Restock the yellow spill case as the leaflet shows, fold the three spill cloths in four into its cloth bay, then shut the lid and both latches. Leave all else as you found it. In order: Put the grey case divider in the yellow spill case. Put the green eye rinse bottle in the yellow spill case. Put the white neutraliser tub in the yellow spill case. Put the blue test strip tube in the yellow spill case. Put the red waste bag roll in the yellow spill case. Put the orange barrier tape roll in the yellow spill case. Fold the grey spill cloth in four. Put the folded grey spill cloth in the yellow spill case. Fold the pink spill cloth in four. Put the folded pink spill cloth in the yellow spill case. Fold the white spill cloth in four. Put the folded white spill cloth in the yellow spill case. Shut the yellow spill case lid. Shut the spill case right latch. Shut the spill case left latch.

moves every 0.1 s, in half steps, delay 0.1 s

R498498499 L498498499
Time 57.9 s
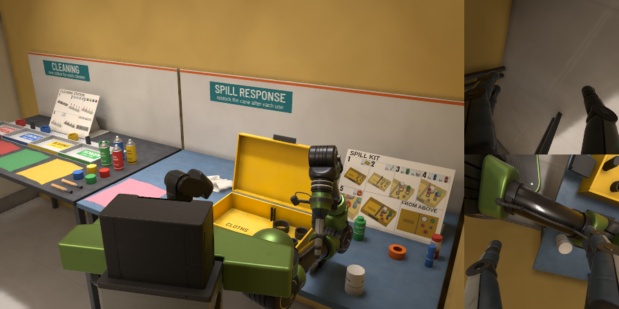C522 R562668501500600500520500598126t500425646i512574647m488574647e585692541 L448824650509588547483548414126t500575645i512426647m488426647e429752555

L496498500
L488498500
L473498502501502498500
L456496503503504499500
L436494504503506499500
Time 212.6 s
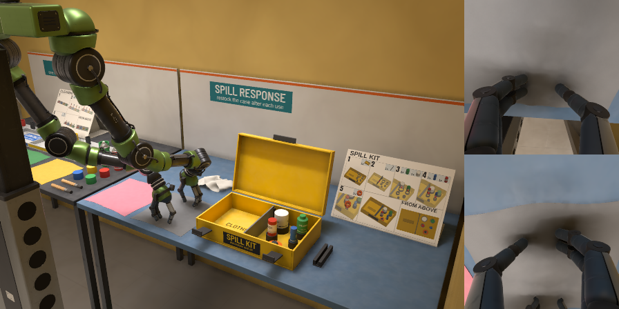C522 R452724662500600500584500446043t500469646i512530647m488530647e412636593 L427724625500600500584500446043t500530646i512470647m488470647e332637626

hold
hold
Rt500505500i500495500m500495500 Lt500495500i500505500m500505500
hold
R497504498t500505500i500495500 Lt500495500i500505500
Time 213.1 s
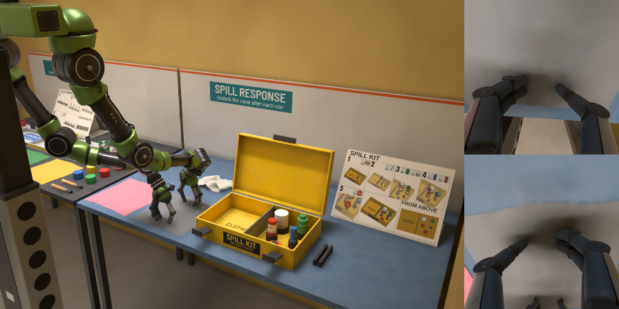C522 R452724663500600500584500446040t500471646i512528647m488529646e412636593 L427724625500600500584500446040t500529646i512472647m488472647e332637626

Rt500505500i500495500m500495500 Lt500495500i500505500m500505500
Rt500505500i500495500m500495500 L496504500t500495500i500505500m500505500
R497504498t500505500i500495500 Lt500495500i500505500m500505500
Rt500505500i500495500m500496500 Lt500495500i500505500m500505500
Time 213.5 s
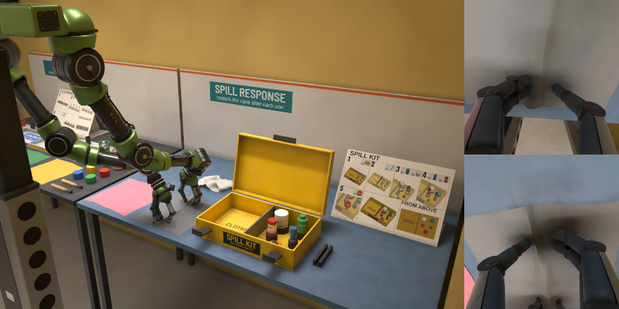C522 R452724663500600501584500446029t500477645i512523646m488523646e412636593 L427724625500600500584500446028t500523645i512477646m488477646e332637626

Rt500505500i500495500m500496500 Lt500495500i500505500m500505500
Rt500505500i500495500m500496500 Lt500495500i500505500m500504500
Rt500504500i500496500m500496500 Lt500496500i500505500m500504500
Rt500504500i500496500m500496500 Lt500496500i500504500m500504500
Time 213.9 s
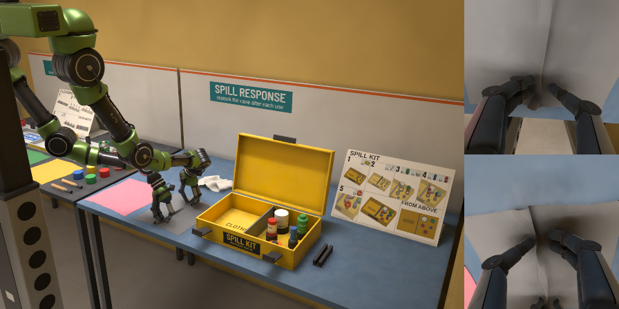C522 R452724663500600501584501446019t500482645i512517646m488519646e412636593 L427724625500600500584500446017t500517645i512483646m488483646e332637626

Rt500504500i500496500m500496500 Lt500496500i500504500m500504500
Rt500504500i500496500 Lt500496500i500504500m500504500
Rt500504501i500496501m500496501 Lt500496500i500504500m500504500
Rt500504501i500496501 Lt500496500i500504500m500504500
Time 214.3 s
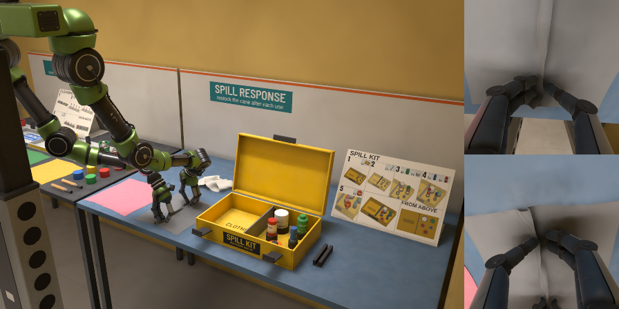C522 R452724663500600501584501446010t500487645i512513646m488515646e412636593 L427724625500600500584500446009t500513645i512487646m488487646e332637626

Rt500504500i500496500m500496500 Lt500496500i500504500m500504500
Rt500505500i500494500m500495500 Lt500496500i500504500m500504500
Rt500505500i500494500m500495500 Lt500496500i500504500m500504500
Rt500505500m500495500 Lt500496500i500504500m500505500
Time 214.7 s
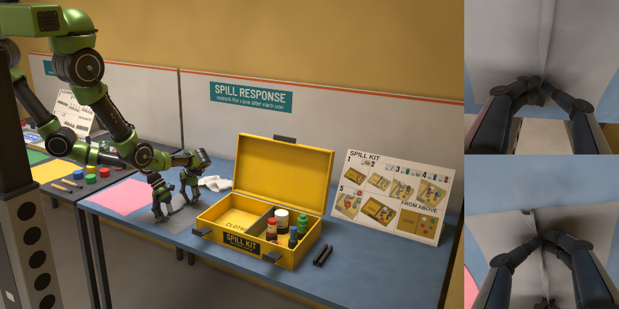C522 R452724663500600501584500446002t500491646i512509647m488511647e412636593 L427724625500600500584500446001t500509645i512491646m488491646e332637626

Rt500500499i500494500m500495500 Lt500495500i500505500m500505500
Rt500499499i500499499m500495500 Lt500499500i500505500m500505500
Rm500495500 Li500505500m500506500
Rt500501500m500494500 Lt500500499i500506499m500507499
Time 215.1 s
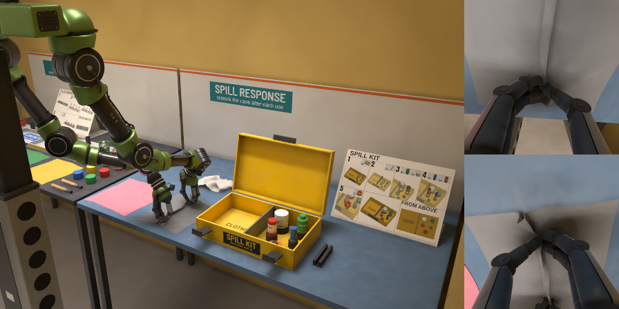C522 R452724662500600501584500446000t500491646i512507647m488505647e412636593 L428723625500600500584500446000t500508646i512493647m488494647e332637626

Rt500504498i500495498m500497498 Lt500497499i500502499m500502499
Rt500512495i500489496m500492496 Lt500489495i500507496m500507496
Rt500520490i500483493m500486492 Lt500481491i500512494m500513493
Rt500521489i500483492m500484492 Lt500476487i500517491m500517490
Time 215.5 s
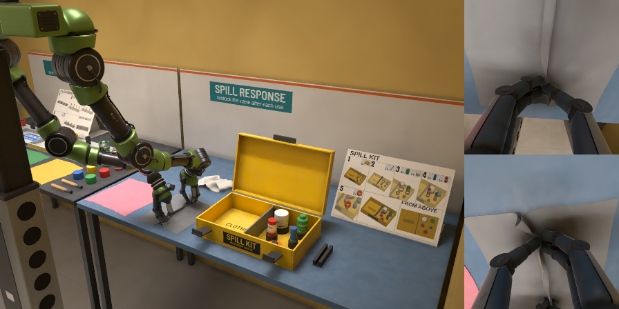C522 R452724662500600500584500446000t500491645i512505646m488504646e412636593 L428724625500600500584500446000t500509646i512495646m488495647e332637626

Lt500477488i500516492m500517491
Rm500485492
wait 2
R498500499 L494500498
R498496499 L494496498498502499500
R499490497 L495490497
R499484497 L497484498498500496500
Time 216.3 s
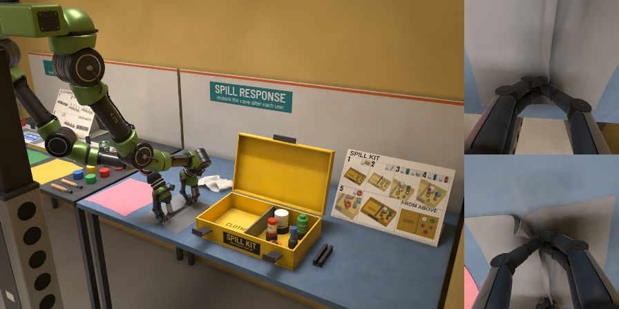C522 R452724662500600500584501446000t500492645i512505646m488504646e412636593 L427723625501600500584499445000t500507645i512496646m488495647e332637626

R499478497 L498478499498500496500
R498476499 L498476499498500496500
R498474499 L499476497498500496500
R498476499 L499478497498500496500
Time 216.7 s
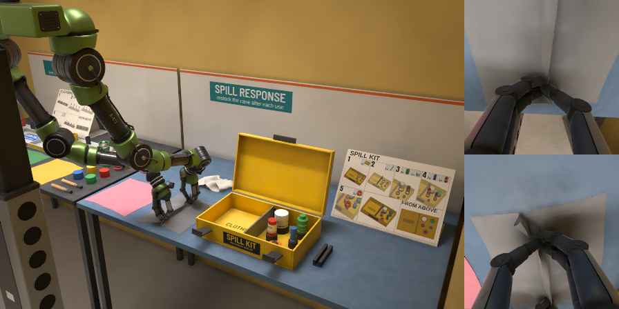C522 R452720662500600500584500446000t500492645i512505646m488504646e411637592 L427720625502600499584497445000t500507645i512496646m488495647e329638626

R501478498 L498480499498500496500
R501484498 L498484499
R500488500
hold
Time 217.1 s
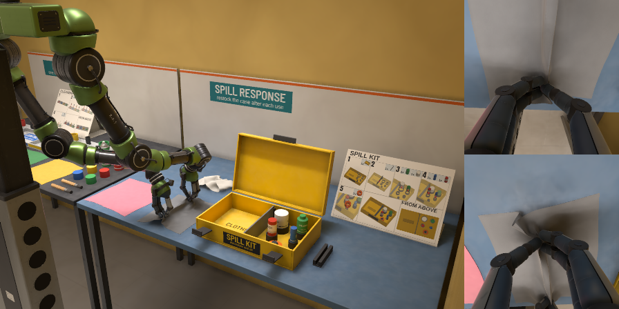C522 R452718662500600500584500446000t500492645i512505646m488504646e410637591 L428718624504600498584495445000t500507645i512496646m488495647e328639626

hold
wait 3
R498494499 L498494499498500496500
R502490497 L499488497496500495500
R506480494 L502480494494500491500
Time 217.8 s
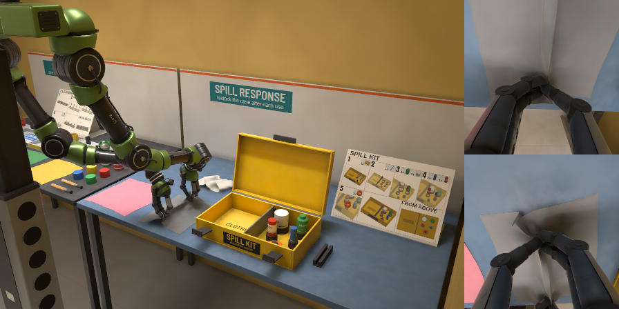C522 R452717662500600500584500446000t500492645i512505646m488504646e410637591 L428717624505600497584494445000t500507645i512496646m488495647e327639626

R510470492 L505472492491500487500
R514462490 L509464489489500484500
R516454489 L513456487488500481500
R517452487498500499500 L514452485487500480500
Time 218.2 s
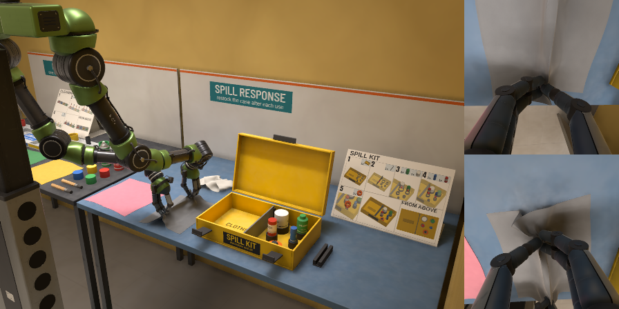C522 R454713661500600500584500446000t500492645i512504646m488504646e410638590 L429713623511599493583487446000t500507645i512496646m488495647e324640627

R519450486 L517450485487500480500
R521452485498500496500 L518452483488500481500
R522452483 L521452482490500482500
R525452483496500495500 L521454482491500485500
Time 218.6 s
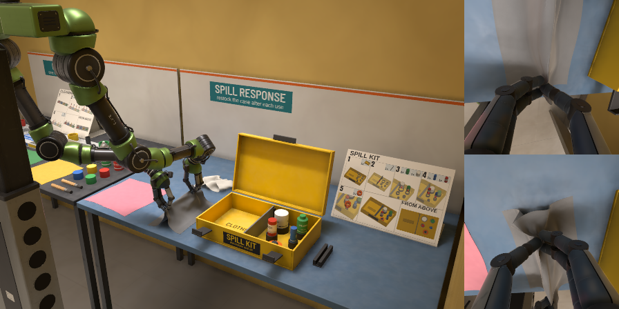C522 R457706659501600500584499446000t500492645i512504646m488504646e411638589 L433706621521597486581475447000t500507645i512495646m488495647e322641626

R525454483496500495500 L522454481490500486500
R525454483496500495500 L522454481490500486500
R525454483496500495500 L523454479490500486500
R525454483497500493500 L523456479492500486500
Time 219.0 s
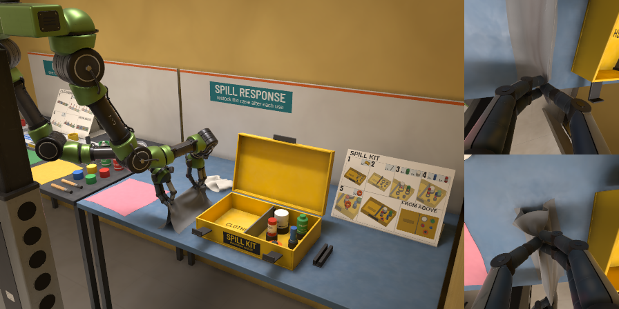C522 R462699656503600498584497446000t500492645i512504646m488504646e412638588 L437699618529594481579466449000t500507645i512495646m488495647e322641626

R525454483497500493500 L523456479492502486500
R524456484497500493500 L521458482493502489500
R521460485496500495500 L520462484493500489500
R516468489 L515470488494500491500
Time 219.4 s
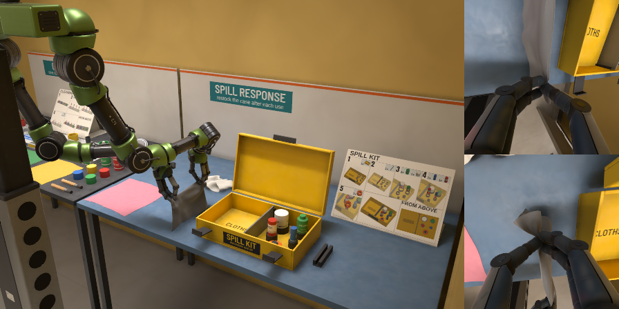C522 R466692653506600497584493446000t500492645i512504646m488504646e413638588 L441692615535591478576459450000t500506645i512495646m488495647e322641626

R511478493 L509478489
R507486497 L504486493
hold
hold
